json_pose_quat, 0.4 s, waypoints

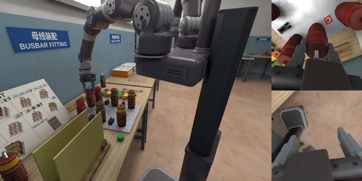R 284 -469 1282, 0 0 -100, 0 -100 0, 94. L 564 161 1009, 1 0 -100, 31 95 0, 47. Base. Camera -187 573 1351, 59 -71 -39, -77 -64 1
{"right": {"position": [0.284, -0.469, 1.282], "rotation": [0.001, -1.000, 0.000, 0.001], "gripper": 0.094}, "left": {"position": [0.564, 0.161, 1.009], "rotation": [0.003, 0.156, 0.988, -0.001], "gripper": 0.047}, "base": [0.000, 0.000, 0.000]}

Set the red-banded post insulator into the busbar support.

{"right": {"position": [0.283, -0.469, 1.282], "rotation": [0.001, -1.000, 0.000, 0.000]}, "left": {"position": [0.565, 0.161, 0.991], "rotation": [-0.002, 0.156, 0.988, 0.000], "gripper": 0.041}}
